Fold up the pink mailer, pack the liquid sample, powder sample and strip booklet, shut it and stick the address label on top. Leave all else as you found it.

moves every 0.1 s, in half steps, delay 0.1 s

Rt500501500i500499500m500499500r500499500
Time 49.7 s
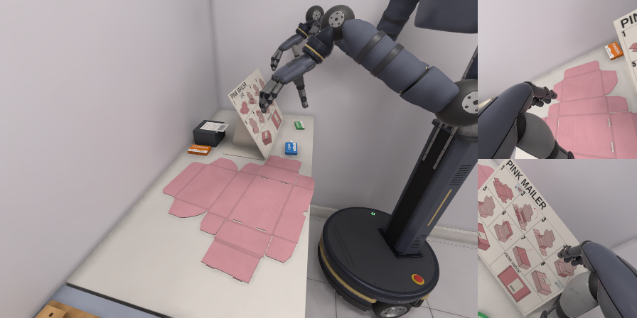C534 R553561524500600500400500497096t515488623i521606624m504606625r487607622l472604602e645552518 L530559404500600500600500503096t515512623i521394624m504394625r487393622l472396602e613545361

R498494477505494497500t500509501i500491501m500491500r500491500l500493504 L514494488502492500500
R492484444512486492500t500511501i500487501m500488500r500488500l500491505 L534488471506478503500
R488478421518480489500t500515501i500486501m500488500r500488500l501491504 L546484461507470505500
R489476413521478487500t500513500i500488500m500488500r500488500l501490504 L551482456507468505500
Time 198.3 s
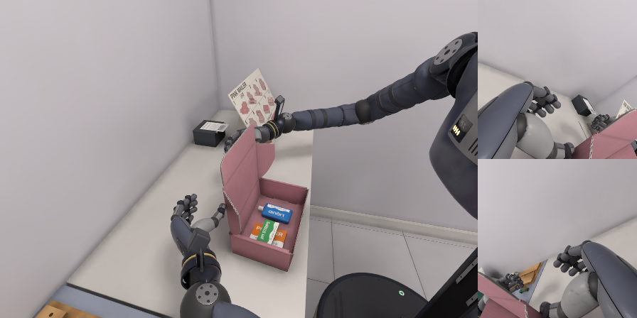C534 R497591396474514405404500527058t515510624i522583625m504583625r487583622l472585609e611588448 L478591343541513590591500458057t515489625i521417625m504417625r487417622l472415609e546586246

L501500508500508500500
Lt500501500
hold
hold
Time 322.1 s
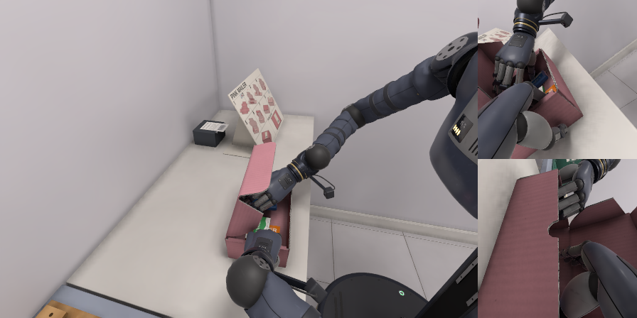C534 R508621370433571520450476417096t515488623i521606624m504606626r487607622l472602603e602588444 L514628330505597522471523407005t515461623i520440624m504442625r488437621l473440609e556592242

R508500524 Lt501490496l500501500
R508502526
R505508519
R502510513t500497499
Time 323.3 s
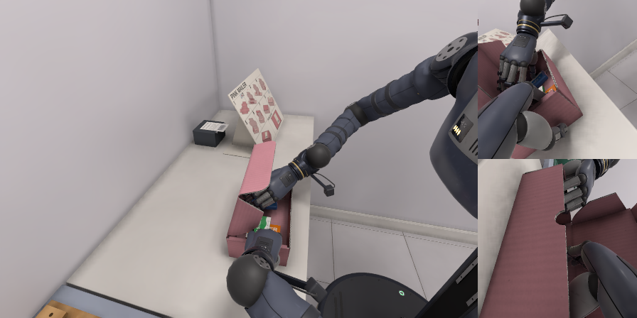C534 R509623375432571521450476417096t513489622i521606624m504606626r487607622l472603603e605587446 L514629331505597522471523407005t516460623i520439624m504441625r488437621l473440610e556592243

Rt504498500
Rt504500500
Rt503500500
Rt503501500
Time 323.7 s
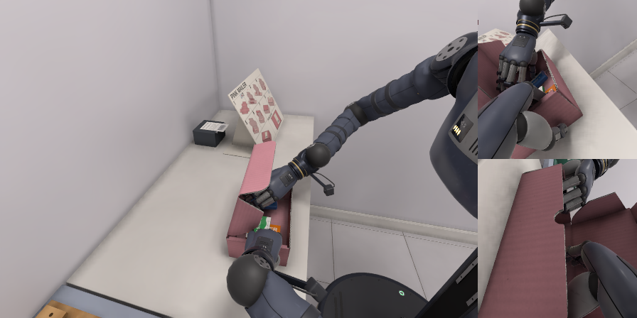C534 R509623375433571520450476417096t515490623i521606624m504606626r487607622l472603603e605587446 L514629331505597522471523407005t516460623i521440624m504441625r488437621l473440609e556592243

Rt504501500
Rt504502501
Rt504501500
hold
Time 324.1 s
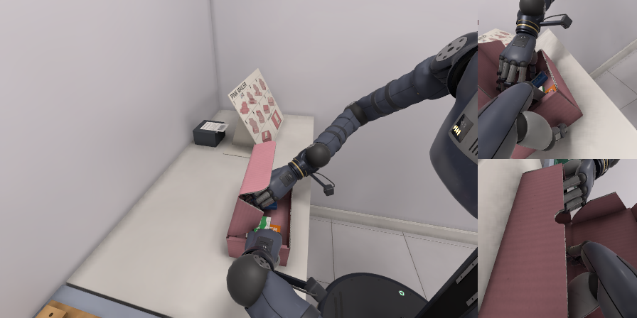C534 R509623375433571521450477417096t515491623i521606624m504606626r487607622l472603603e605587446 L514629331505597522471523407005t516460623i521440624m504441625r488437621l473440609e556592243

Rt504501500
R500504502
Rt505501501
hold
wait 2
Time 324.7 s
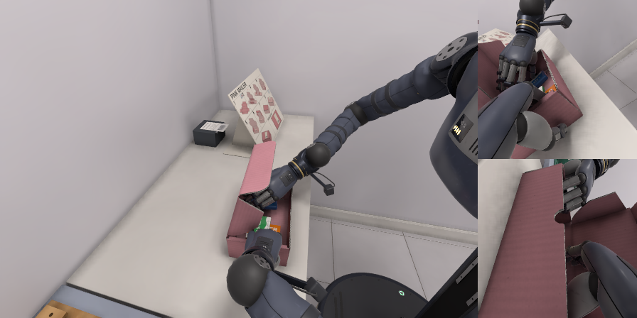C534 R510623375433571521450477417096t515491623i521606624m504606626r487607622l472603603e605587446 L514629331505597522471523407005t516460623i521440624m504441625r488437621l473440609e556592243

hold
hold
hold
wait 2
Rt505500500
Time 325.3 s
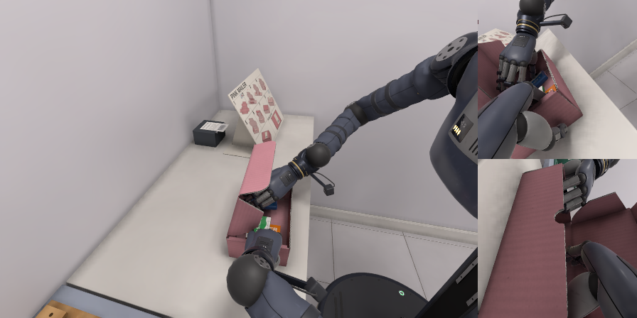C534 R509623375433571521450477417096t515491623i521606624m504606626r487607622l472603603e605587446 L514629331505597522471523407005t516460623i521440624m504441625r488437621l473440609e556592243

R500504502498498500500
R498506498
R497506493
R497506491 Lt499491497m501507497l501500500
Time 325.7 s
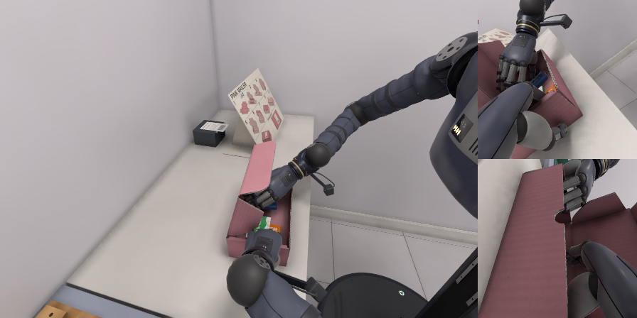C534 R509623375432571521450476417096t515491623i521606624m504606626r487607622l472603603e605587446 L514629331505597522471523407005t516460623i521440624m504441625r488437621l473440609e556592243

R496506487t505501500
R497508483
R495508483t506501500
R495506483t508501500
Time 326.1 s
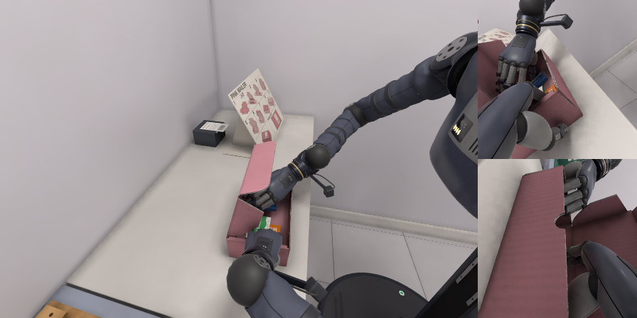C534 R509623373432571520450477416096t514491623i521606624m504606626r487607622l472603603e603588444 L514629331505597522471523407005t516460623i521440624m505441625r488437621l473440609e556592243

R497506481
R499506486
Rt506501501
R498506498
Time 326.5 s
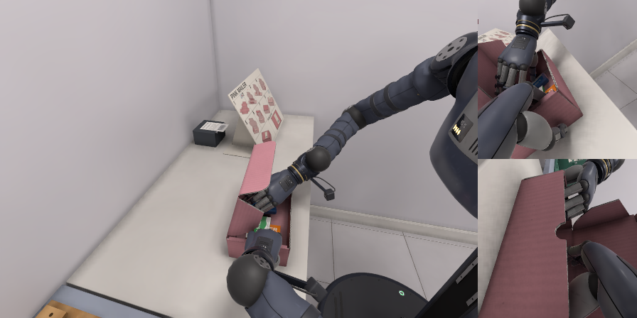C534 R508623370432571520450477416096t514491623i521606624m504606626r487607622l472603603e602589443 L514629331505597522471523407005t516460623i521440624m505441625r488437621l473439609e556592243

hold
Rt506502500
Lt500491497l499500500
Rt505501500
hold
